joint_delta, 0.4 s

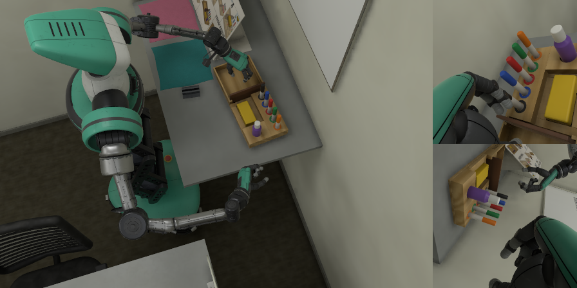R joints -7 62 2 94 130 -52 -152, 492 -348 207, 88 22 -43, -23 97 2, 17, tips 15 24 124, 15 69 126, 6 44 74, -10 40 66, -21 39 59. L joints 28 34 -32 110 41 -71 6, 491 102 182, 7 -4 -100, -82 57 -8, 40, tips 15 -19 124, 24 -74 126, 6 -74 126, -9 -40 66, -21 -39 59. Torso joints 448. Base. Camera 290 -877 1761, 3 40 -92, 98 -17 -4

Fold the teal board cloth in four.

R496501503502501500499499t500500500i500500500m500499500r500500500l500499499 L499500500502499500501499t500499500i500500500m500500500r500500500l500500500 B499521635
